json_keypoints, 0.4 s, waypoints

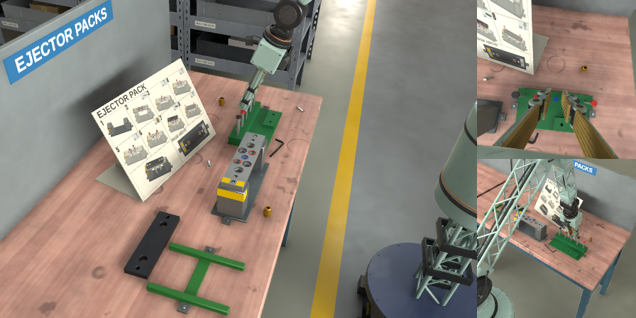R 1 -818 99, -1 -32 -95, -100 4 0, 29. Camera 1184 -546 821, -76 -18 -63, -28 96 6
{"arm": {"points": [1.9, -778.9, 212.2, 25.5, -818.4, 98.7, -23.9, -816.6, 98.5]}}

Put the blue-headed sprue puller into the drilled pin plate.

{"arm": {"points": [1.9, -778.4, 213.2, 10.9, -817.5, 99.6, -9.4, -816.7, 99.5]}}
